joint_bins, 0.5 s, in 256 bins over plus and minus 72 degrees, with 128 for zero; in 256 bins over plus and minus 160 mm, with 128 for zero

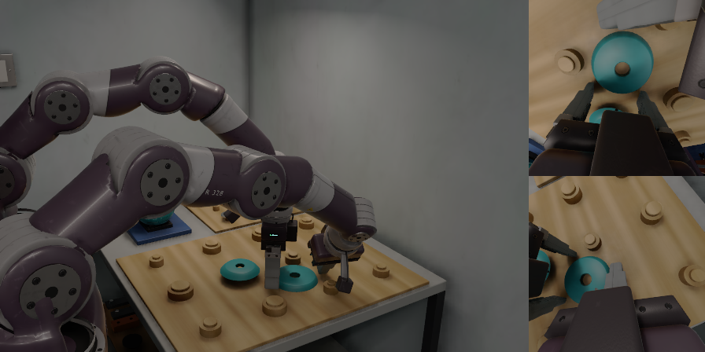R joints -9 57 37 30 51 48 -98, 628 36 32, 18 62 -76, 96 -28 0, 0. L joints -14 45 25 67 -1 44 -20, 530 77 25, -2 1 -100, -55 -83 0, 79. Torso joints 688. Base. Camera 22 -744 579, 48 81 -33, 86 -51 1

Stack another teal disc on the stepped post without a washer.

128 132 127 126 128 128 127 0 128 130 128 126 128 127 128 215 128 128 128 128
